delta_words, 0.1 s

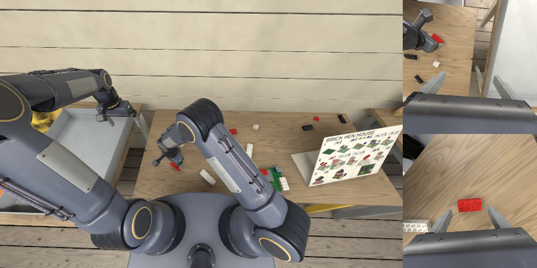R -142 776 324, 0 100 0, -79 0 61, 81. L -332 528 402, 0 100 0, -100 0 2, 110. Base. Camera 835, 0 83 55, 100 0 0

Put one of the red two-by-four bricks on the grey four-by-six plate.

R left 1 down 6 B500500500
